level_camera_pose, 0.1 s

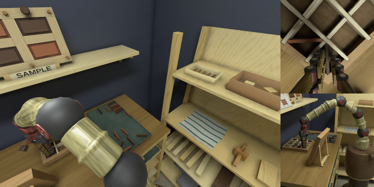R -529 722 412, 1 100 0, 100 -1 -7, 13. Base. Camera 771, 0 59 81, 100 0 0
R368681353501600500600499493013 B500500500

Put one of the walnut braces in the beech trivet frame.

R368679353501600500600499493022
